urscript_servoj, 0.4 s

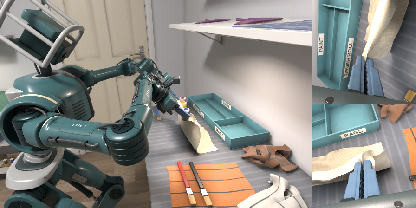R joints 92 35 -82 116 52 -89 79, 526 -96 151, 70 1 -71, 1 -100 -1, 3. L joints 92 32 -80 110 58 -91 -14, 530 88 150, 62 0 -78, -78 -1 -62, 3. Torso joints 268. Base. Camera 345 -774 498, 9 92 -39, 99 -13 -7
servoj([1.6084, 0.6069, -1.4257, 2.0163, 0.9061, -1.5481, 1.3709]) # right
rq_move(248) # right
servoj([1.6090, 0.5517, -1.3900, 1.9175, 1.0126, -1.5886, -0.2497]) # left
rq_move(249) # left
set_torso([0.268])
set_base([0.000, 0.000, 0.0000])

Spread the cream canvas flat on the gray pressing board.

servoj([1.5543, 0.6214, -1.4291, 2.0835, 1.0044, -1.5945, 1.4156]) # right
rq_move(245) # right
servoj([1.5546, 0.5484, -1.3776, 1.9280, 1.1757, -1.6518, -0.2371]) # left
rq_move(243) # left
set_base([0.000, 0.000, 0.0001])
